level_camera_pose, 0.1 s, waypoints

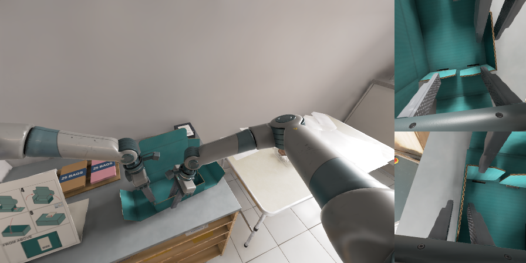R -111 681 348, -37 91 -19, -46 0 89, 30. L -213 635 378, 10 99 4, 45 -1 -89, 84. Base. Camera 717, 0 62 78, 100 0 0
R472670337463591481454500589030 L447659345510599504545499411084 B500500500

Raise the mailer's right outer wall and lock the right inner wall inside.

R474665338463591480454500589030 L447661344509600504546500411084
